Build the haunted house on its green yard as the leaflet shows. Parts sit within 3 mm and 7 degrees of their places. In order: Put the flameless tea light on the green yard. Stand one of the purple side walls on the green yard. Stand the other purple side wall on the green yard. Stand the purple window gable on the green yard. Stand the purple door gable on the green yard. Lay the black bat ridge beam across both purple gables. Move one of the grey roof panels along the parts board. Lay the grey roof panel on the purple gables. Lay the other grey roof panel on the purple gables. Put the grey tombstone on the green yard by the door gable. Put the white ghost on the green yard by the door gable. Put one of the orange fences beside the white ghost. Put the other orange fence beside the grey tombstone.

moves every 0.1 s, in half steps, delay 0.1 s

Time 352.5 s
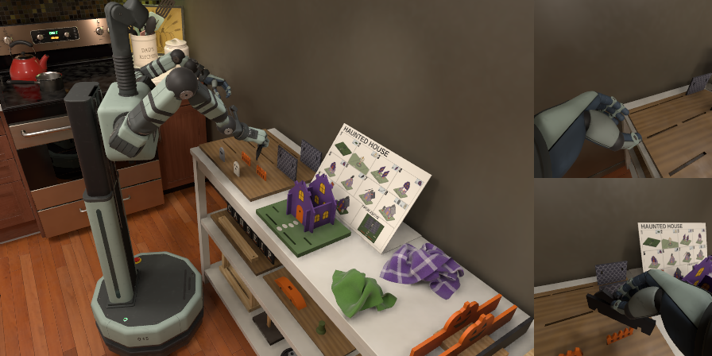C533 R506687615514571569598501478001t513534604i518548605m503548604r490556603e447605546 L460682719538570440415500447034t513484605i518437605m503437606r490437603e358669733

R566466398499536498500
R563466401499536498500
R565466400500536500500
R565466400500536500500
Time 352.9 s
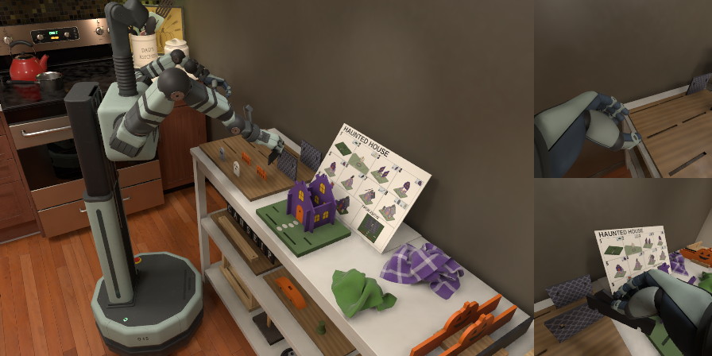C533 R521680594532571563589501454001t513534604i518548605m503548604r490556603e443603539 L460682719538570440415500447034t513484605i518437605m503437606r490437603e358669733

R563468401499536498500
R562466399498536499500
R560464397500536500500
R558462398500536500500
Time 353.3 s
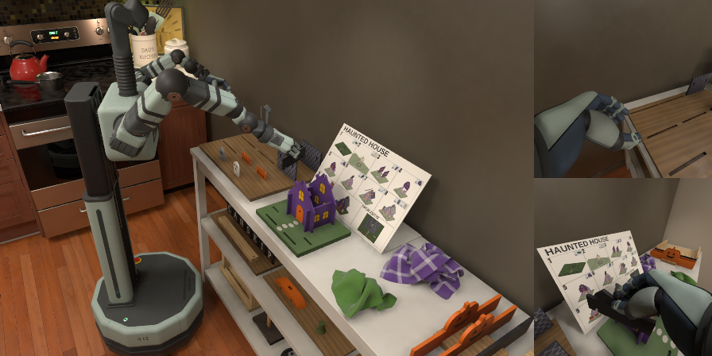C533 R536673573548571552573500432001t513534604i518548605m503548604r490556603e441603537 L460682719538570440415500447034t513484605i518437605m503437606r490437603e358669733

R554466405500534500500
R548474413499530498500
R535488434499522498500
R523502456500516500500
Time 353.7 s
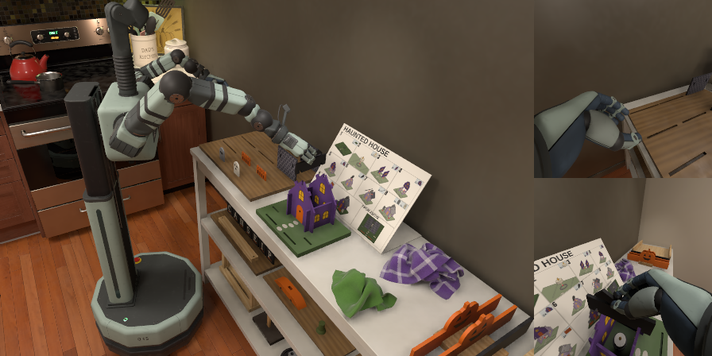C533 R548667554559571539556500417001t513534604i518548605m503548604r490556603e444605538 L460682719538570440415500447034t513484605i518437605m503437606r490437603e358669733

R510510476
R502510491
R497506497499500498500
hold
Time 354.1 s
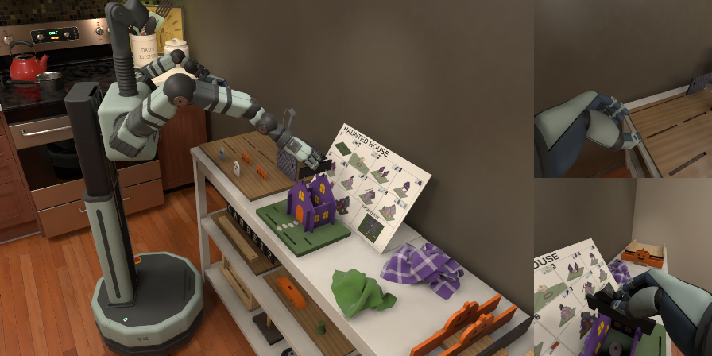C533 R550669550560571536552500414001t513534604i518548605m503548604r490556603e446607538 L460682719538570440415500447034t513484605i518437605m503437606r490437603e358669733

R498500499
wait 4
R498500499
R498504499498500501500
R498508501
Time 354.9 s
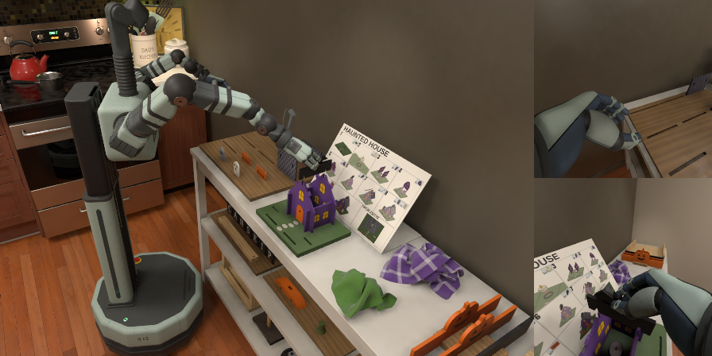C533 R550669550561571536552500414001t513534604i518548605m503548604r490556603e447607539 L460682719538570440415500447034t513484605i518437605m503437606r490437603e358669733

R498510501
R496510501
R496508499
R498508499
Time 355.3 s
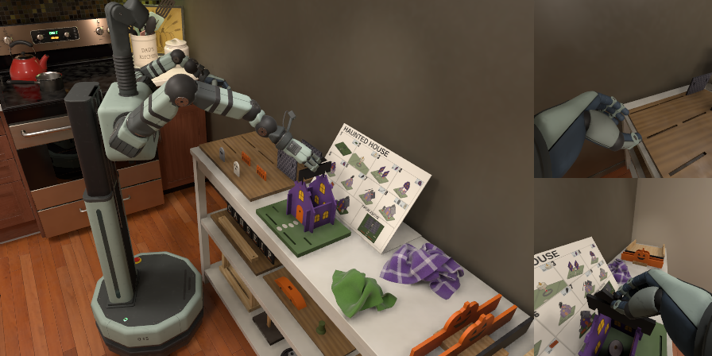C533 R550671550560571536552499414001t513534604i518548605m503548604r490556603e447607539 L460682719538570440415500447034t513484605i518437605m503437606r490437603e358669733

R499508496
R499508498
R498510499
R498510499500498500500
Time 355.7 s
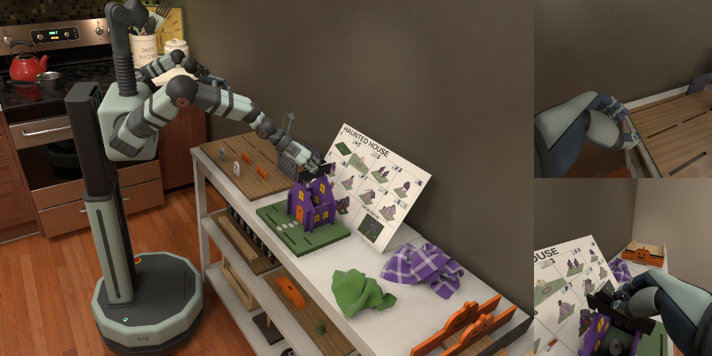C533 R550674550560571536552499414001t513534604i518548605m503548604r490556603e448608539 L460682719538570440415500447034t513484605i518437605m503437606r490437603e358669733

R497510497
R497512497
R497512497
R498512499
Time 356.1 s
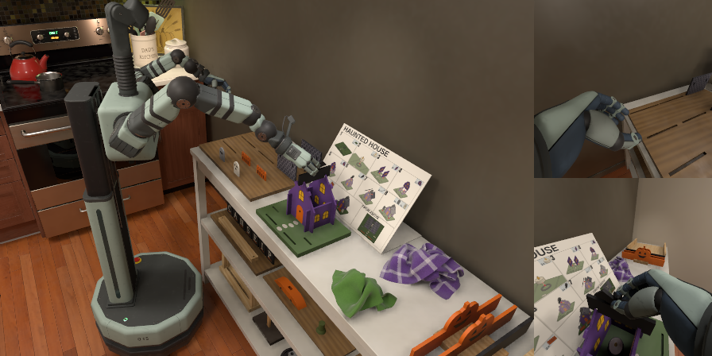C533 R550676550560571536552499415001t513534604i518548605m503548604r490556603e449609539 L460682719538570440415500447034t513484605i518437605m503437606r490437603e358669733

R498510499
R498510499
R497510497
R497508497
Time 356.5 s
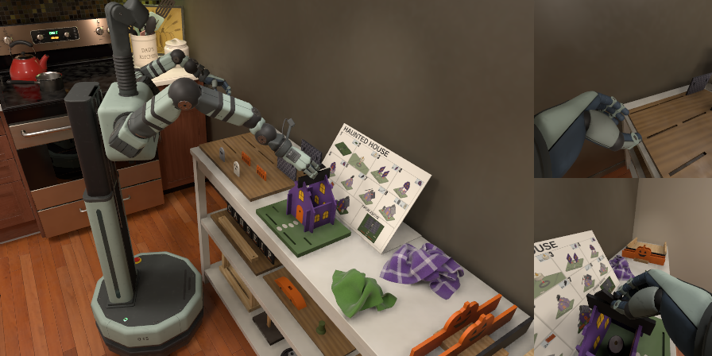C533 R550678551560571536552499415001t513534604i518548605m503548604r490556603e450610539 L460682719538570440415500447034t513484605i518437605m503437606r490437603e358669733

R499504496
hold
R498500499
R498500499
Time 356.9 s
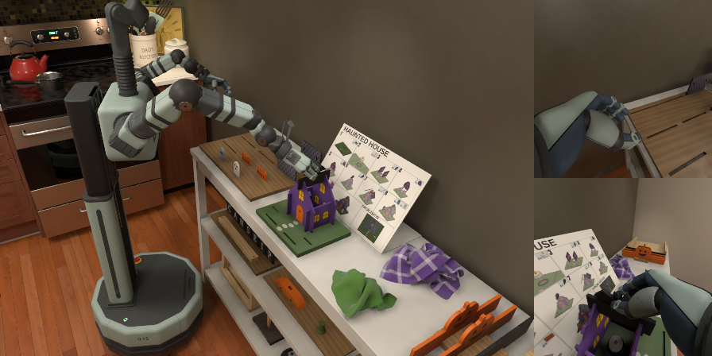C533 R550680550560571536552499415001t513535604i518548605m503548604r490556603e450611539 L460682719538570440415500447034t513484605i518437605m503437606r490437603e358669733

hold
hold
hold
Rt499503499i500494498m500496498 L509500487t500497500i500502500m500502500r500502500
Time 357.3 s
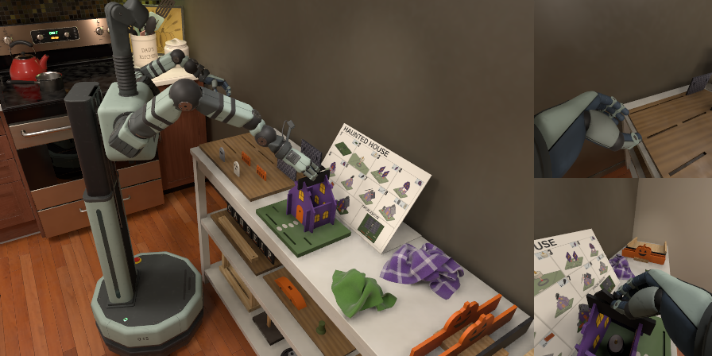C533 R550680550560571536552499415001t513535604i518548605m503548604r490556603e450611539 L460682719538570440415500447034t513484605i518437605m503437606r490437603e358669733

Rt500501499i500498499m500498499 L523502472t500496499r500503500
Rt500500499i500501500m500501500 L546506449t500490498i500505499m500503499
Rt500501499r500501500 L564510427t500498500i500501500m500501500
Rt500501500i500502500m500502500r500502500 L579514413t500501500i500501500m500501500
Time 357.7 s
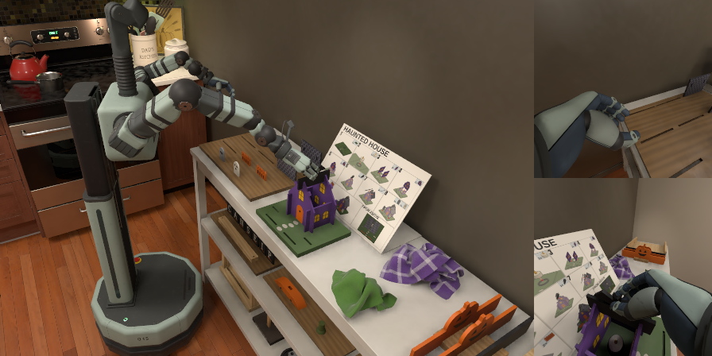C533 R550680551560571536552499415004t513532604i518549605m502549604r490556603e450611539 L467684712537570440415500447026t513478604i518440605m503440605r490439602e362667735

Rt500499500 L584514407
Rt500498500i500503500m500503500r500503500 L587514404
Rt500491500i500507501m500506501r500506500 L587514404499502498500
R495490497t500488500i500510501m500510501r500509500 L588512402
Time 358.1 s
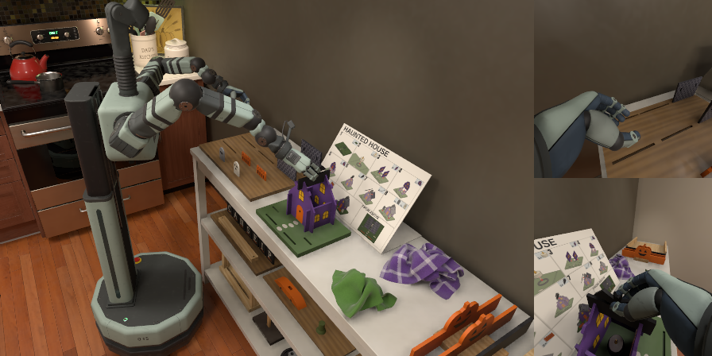C533 R550680550560571536552499415007t513531604i518551605m502551604r490558603e450611539 L485687693537571440415499447028t513481604i518440605m503440605r490440602e382656739

R493480496t500486500i500512500m501512501r500510500 L586510400
R488466493i499508500r500506500 L584508401
R480454489500498500500i499504500m501504500r500502500 L579506400e627474443
R462456484500492500500i499500500r500499500 L574506395
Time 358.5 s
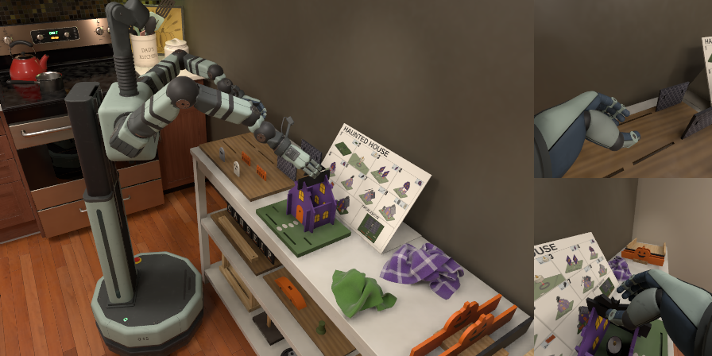C533 R549675550560571536552499415033t513518604i518563605m503563605r490568603e448609538 L505690673537571439415499448028t513481604i518440605m503440605r490440602e409646733

R445468476500484500500i500499500m500499500r500498500 L568506391499500498500
R427496469500478500500r500497499 L561508385
R417528466500474500500r500497499 L551512381
R413556465501472502500r500497500 L545514381e583506403
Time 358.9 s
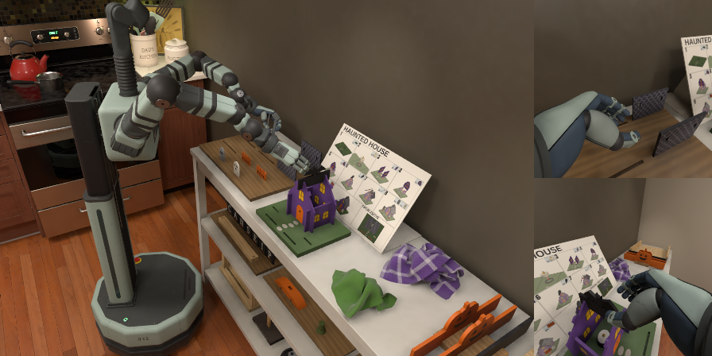C533 R536671545555572543562499422034t513516604i518563605m503563605r490566602e437604528 L520691651537570439415500448028t513481604i518440605m503440605r490440602e433642717

R413570467502472501500 L541518388
R415576470502472499500 L532522410
R413578473500472500500 L522522433499502498500
R416570474500472500500e463522465 L511518466
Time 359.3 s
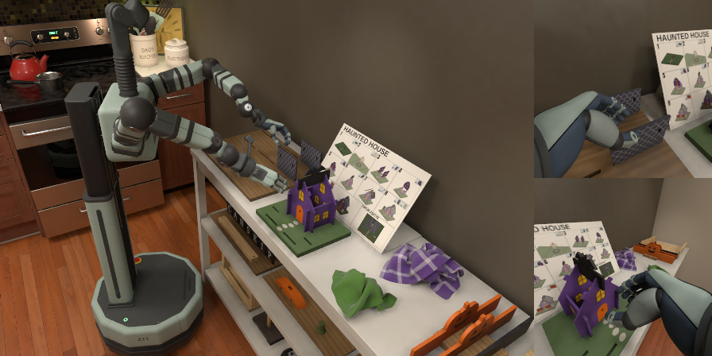C533 R518686538545571554577500436034t513516604i518562605m503563605r490563602e423612507 L529696629537571440415500448028t513481604i518440605m503440605r490440602e448643697

R418564476500472500500e485490500 L503512489
R417562472498474501500e500490506 L499508502
R415566466500474500500e513506501
R417566464500474500500e527516499
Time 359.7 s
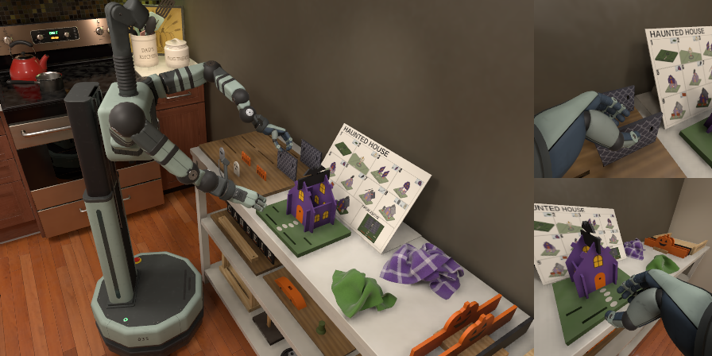C533 R500700532533571562588500452034t513516604i518562605m503563605r490563602e418614503 L530699626537570439414500448028t513481604i518440605m503440605r490440602e451645693

R421562464500474500500e537524498
R436546475502480499500e537526498
R458528485502486499500e529522498
R477512494500492500500e519512501
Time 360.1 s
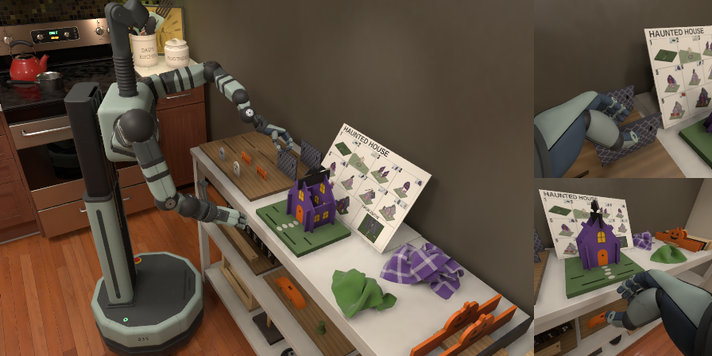C533 R485712525523571567594500467034t513516604i518562605m503563605r490563602e424618503 L530699625537570439414501448028t513481604i518440605m503440605r490440602e451645693

R489504499
hold
hold
hold
hold
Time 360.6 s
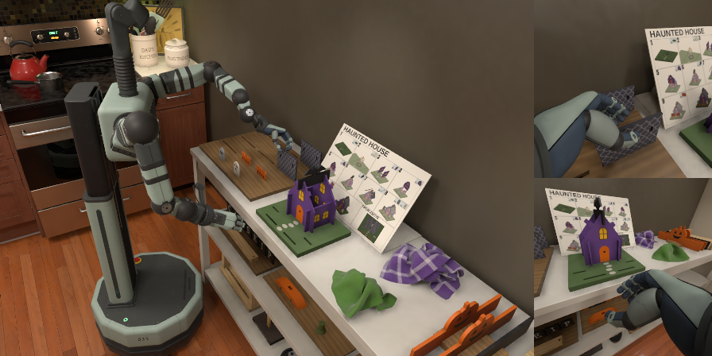C533 R484713525521571567595501469034t513516604i518562605m503563605r490563602e426619503 L530698626537570439414500448028t513481604i518440605m503440605r490440602e451645693

hold
R499496504 L497498503
R500496506 L497498505
hold
hold
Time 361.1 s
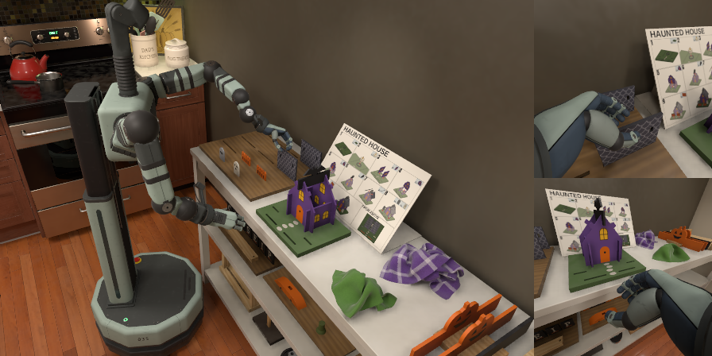C533 R484713525521571568595501469034t513516604i518562605m503563605r490563602e426619503 L530698626537570439414500448028t513481604i518440605m503440605r490440602e450645693

L496500501m500501500r500501500
L498506501t500497500i500504500m500504500r500505500
L501514502t500495500i500505500m500505500
L503524503
L506532505i500502500m500501500
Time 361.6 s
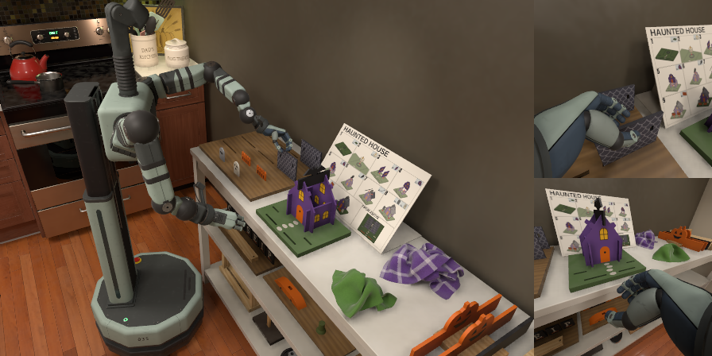C533 R484713525521571567595501469034t513516604i518562605m503563605r490563602e426619503 L530700626537570439414500448023t513479604i518443605m503443605r490443603e451646693

L505530503t500492498i500505499m500503499
L502518501t500501500i500501500m500501500
L501510502500498500500t500501500
Lt500503501i500498500m500499500
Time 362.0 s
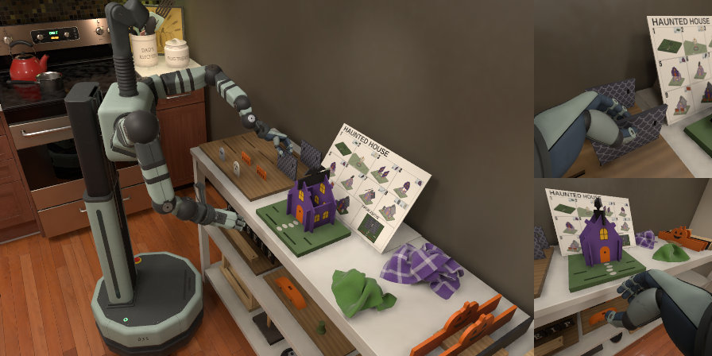C533 R484713525521571567595501469034t513516604i518562605m503563605r490563602e426619503 L532706626537570439414500448013t513473604i518448605m503446605r490444602e451649692

hold
L496498501i500499500
Lt500495500i500504500m500504500
Lt501491500m500506499
Lt501490499i500505499m500506498
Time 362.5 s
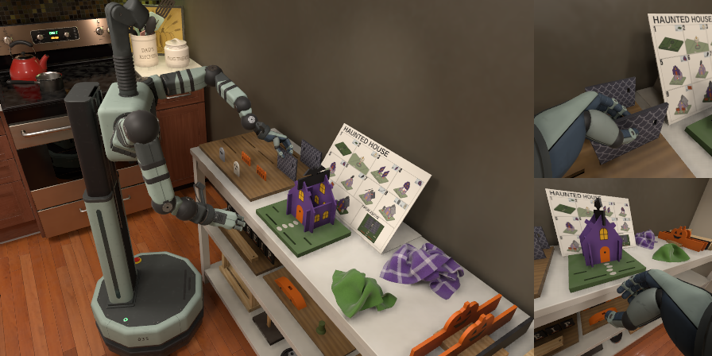C533 R484713525521571567595501469034t513516604i518562605m503563605r490563602e426619503 L532706626537571440415500448017t513476604i518446605m503446605r490444602e452649692

Lt501489498i500506498m500507497
Li500506499m500506498
Lt501491498i500505499m500506498
Lt501487496m500506498
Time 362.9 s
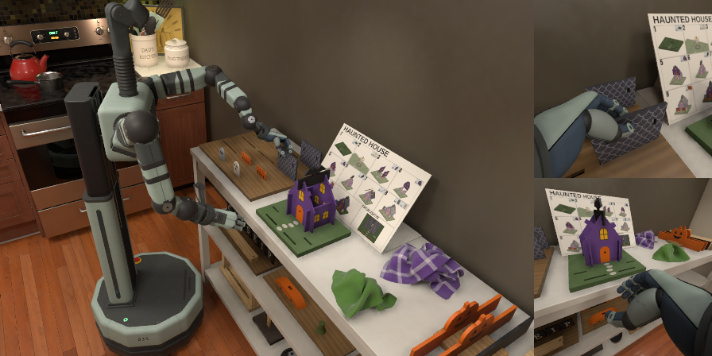C533 R484713525521571567595501469034t513516604i518562605m503563605r490563602e426619503 L532706626537571440415500448002t514467604i518452604m503452603r490444602e452649692

Lt501485495i500506498m501507497
Lt501483494i499507498
Lt501483493i499508497m501508496
Lt500482493
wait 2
R502496516502500499500r500498500e517498510 L499494502
R510492535504498499500t500504500i500497500m500499500e531496520 L497488503
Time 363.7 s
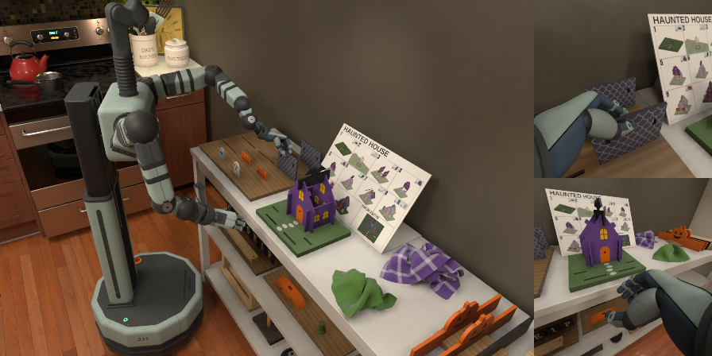C533 R484713525521571567595501469034t513516604i518562605m503563605r490563602e426619503 L532706626537570440415500448001t513465605i518452605m504452604r490444602e452649692

R520486563506496498500t500501500i500499500e532494524 L498474507500504500500
R529480587508496498500t500502500i500499500 L494464516500508500500
R535476607510494497500t501508498i500495499m500497499 L490454538500516500500
R536472617512494497500t500501500i500499500m500500501 L484454559500526500500e463486567
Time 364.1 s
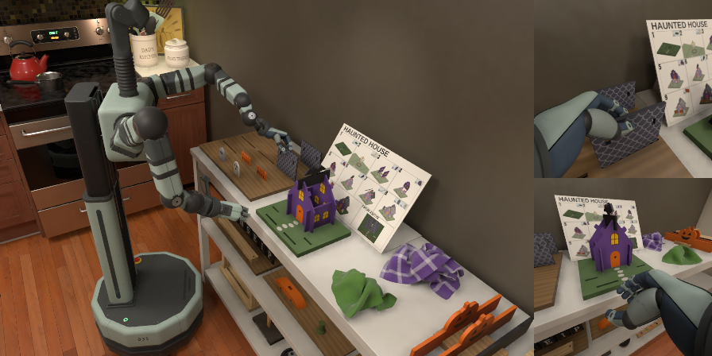C533 R488711537521568571596501471031t513518604i518561605m503562605r490561602e432618508 L531702627535571439413500450001t513465605i518452605m504452604r490444602e450647694

R535472621512494497500t500505499i500497499m500499500 L477460578500536500500
R532470620512494499500t499496501i500502501e539498535 L469470586500544500500
R530470620512494499500e538498539 L457474583500546500500
R526468619512494497500t500496501 L441478571500546500500
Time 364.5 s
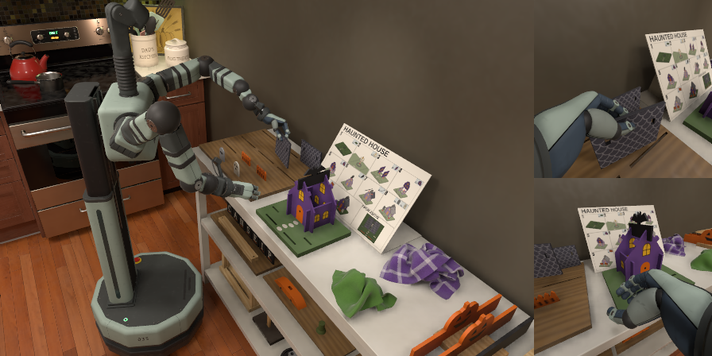C533 R496705562518561577597502476025t513522604i518558605m503561605r490561602e439617514 L526694642519571432404500473001t513465605i518452605m504452604r490445602e440644710

R518470620512494497500i500501500 L432480553500544500500
R512470621512494497500 L431484541500540500500
R510472622512494497500 L445490526501530502500
R508472621512494497500 L465494516501518502500
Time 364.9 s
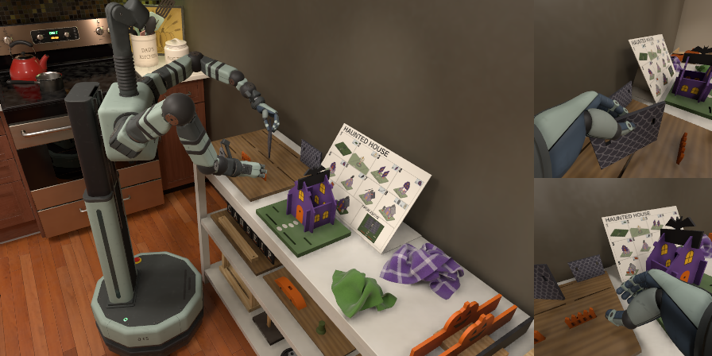C533 R501699589516554583598502480030t513518604i518560605m503561605r490561602e448615526 L512690653497571429400501504001t513465605i518452605m504452604r490445602e428644722

R507474617512494499500 L483496507500510500500
R505478611512494499500
R504486594508496498500
R503498574506498498500
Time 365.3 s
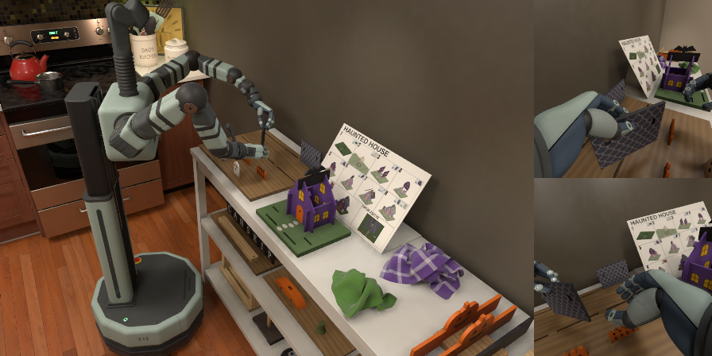C533 R502693614512546588599502485030t513518605i518561605m503561605r490561602e454614543 L507689656491571430401501514001t513465605i518452605m504452604r490445602e425643724

R503506553 L497498497
R502512537
R502510522
R499506513
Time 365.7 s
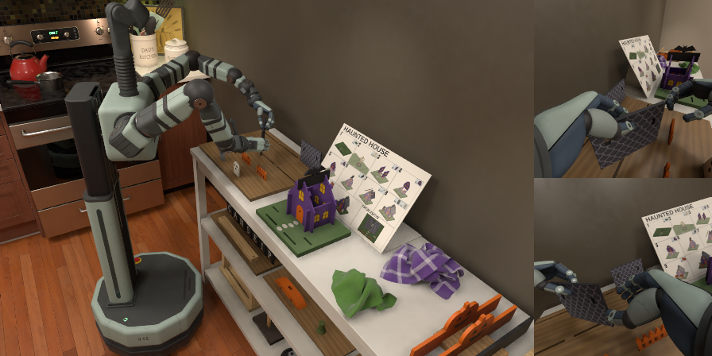C533 R503694627512544589599502486030t513518605i518561605m503561605r490561602e457616554 L507690656491571430401500513001t513465605i518452605m504452604r490445602e425643724

R499502504
hold
hold
hold
hold
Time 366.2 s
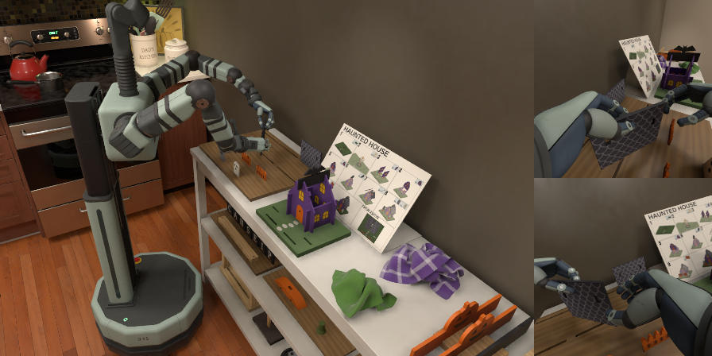C533 R504696629512544589599502486030t513518605i518561605m503561605r490561602e458617556 L507690656491571430401500513001t513465605i518452605m504452604r490445602e425643724

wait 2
R498500494 L496498495
hold
R496500495
R497498497
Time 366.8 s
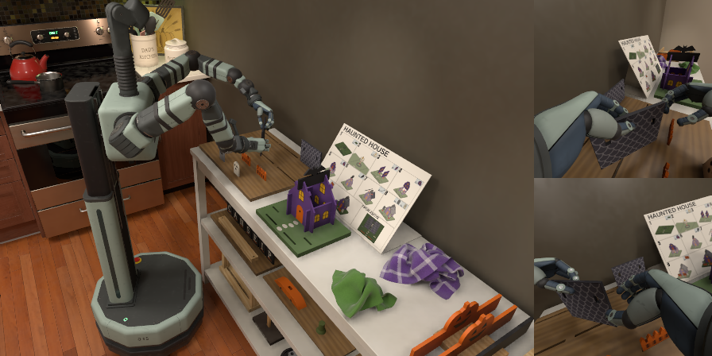C533 R504696629512544589599502486030t513518605i518561605m503561605r490561602e458617555 L507690655491571430401500513001t513465605i518452605m504452604r490445602e425643724

hold
Rt500501500i500499500r500498500
R499502504502498499500t500505500i500495500m500496500r500495500
R501506510502496501500r500494500
R504512522503494503500t500505500i500495500m500496500
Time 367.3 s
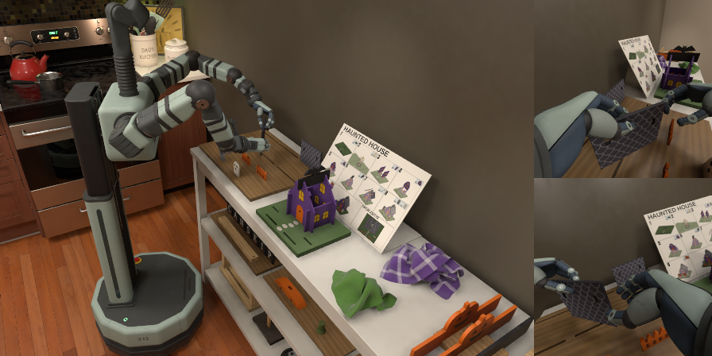C533 R504696629511544589599502486028t513519605i518559605m503560605r490560602e458617555 L507689655491571430401500513001t513465605i518452605m504452604r490445602e425643724

R506514529505494503500t500502499i500498499m500500501 L499498498
R506514527505494503500t500509498i500495499m500498500
R504510520505496503500t500501500i500499500
R501504510t500503500i500498500
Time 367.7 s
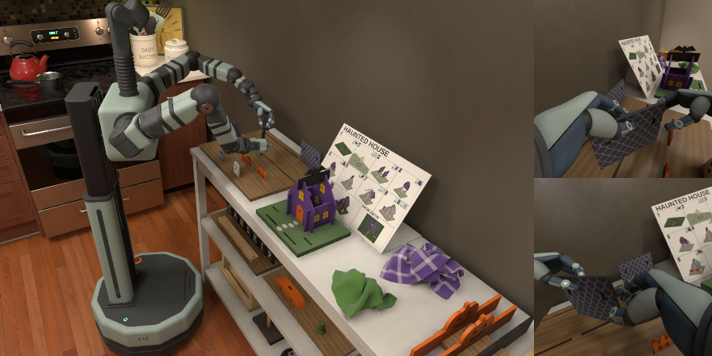C533 R505699635507542591599505491018t513525604i518554605m503557605r490555602e461621558 L507690655491571430401500513001t513465605i518452605m504452604r490445602e425643724

Rt500496501i500502501m500499500
hold
hold
Rt500502500i500497500m500496500
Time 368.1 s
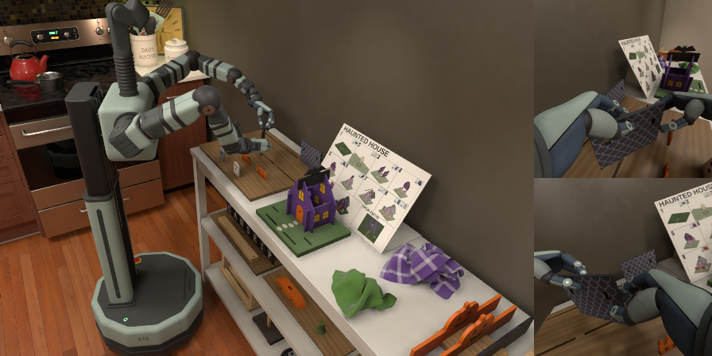C533 R505699636506540591599505491017t513525604i518554606m503555605r490555602e462623559 L507689655491571430401500513001t513465605i518452605m504452604r490445602e425643724

Rt501514498i500490497m500491496
Rm500491496
Rt502514497i500490496m500491495
Rt502515496i499491496m501491495
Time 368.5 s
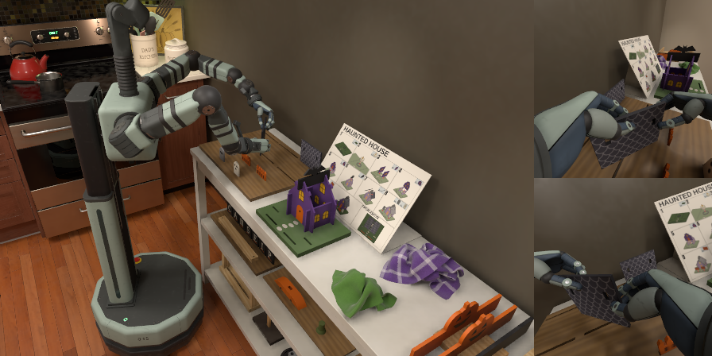C533 R505700636506541591599505491003t513533604i518548604m503548602r490555602e462623559 L507689655491571430401500513001t513465605i518452605m504452604r490445602e425643724

Rt502517494
Rt502520492i499491496
Rt502520491
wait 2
Lt499498499i500504499m500503499
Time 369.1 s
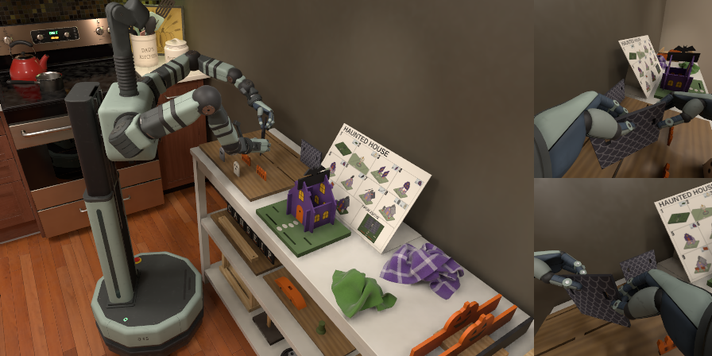C533 R505699636506541591599505491001t514534604i518547604m505547602r490555602e462623559 L507689655491571430401500513001t513465605i518451605m504452604r490445602e425643724

Lt500501500i500501500m500501500
Li500499500m500499500r500499500
hold
Lt500500499i500498500m500498500r500498500
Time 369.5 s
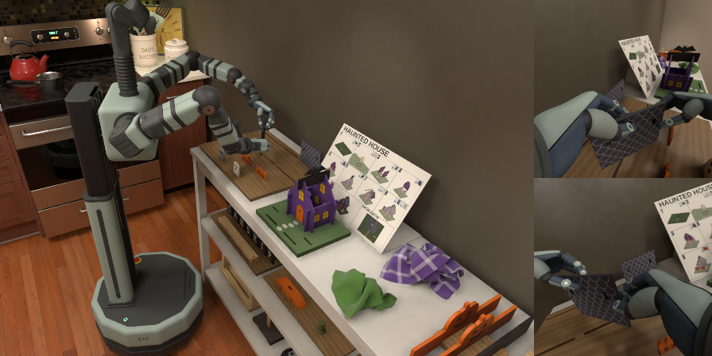C533 R505700636506541591599505491001t514534604i518547604m505547602r490555602e462623559 L507689655491571430401500513004t513468605i518451605m504451604r490444602e425643724

Lr500498500
Lt500505500i500495500m500495500r500495500
Lt500511500i500491500m500491500r500492500
Lt500513500i500490500m500489500r500491500
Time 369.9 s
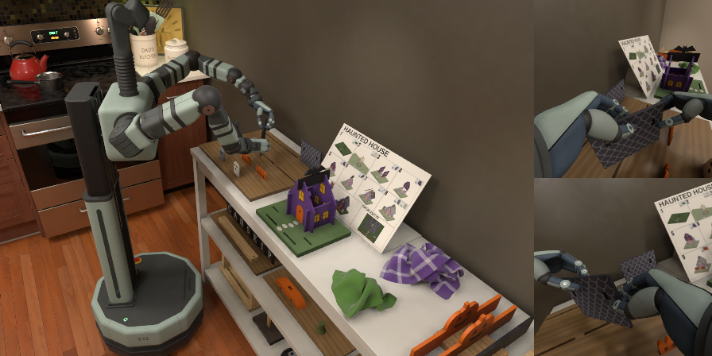C533 R505700636506541591599505491001t514534604i518547604m505547602r490555602e462623559 L507689655491571430401500513009t513469604i518447605m504448604r490441603e425643724

Lm500491501r500494500
Lm500495501r500498500
Li499500500m500499501r500501500
L498496499i500502500m500501500r500503500
L499488502i500502500m500503500
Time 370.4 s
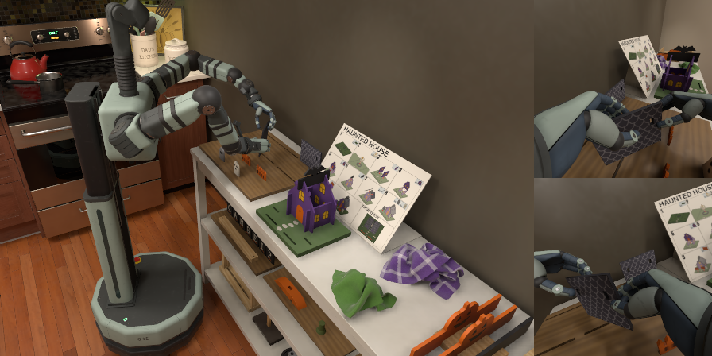C533 R505700636506541591599505491001t514534604i517548604m505547601r490555602e462623559 L507689655491571430401500513030t513481604i518438605m503437605r490434603e425643724

L496474509r500503500
L496462516500498500500r500503500
L484458523500496500500r500503500
L463464531500496500500
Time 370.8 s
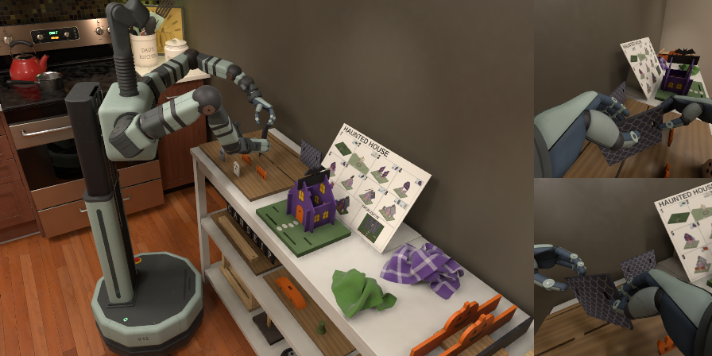C533 R505700636506541591599505491001t514534604i517548604m505547601r490555602e462623559 L507685657491570430401500513028t513481604i518440605m503440605r490437603e424641724

R499498490502502501500 L442480544500492500500
R504494478505506503500 L422500554500488500500
R510490454508512506500 L411518561500486500500
R516484425512520511500 L411530565501486502500
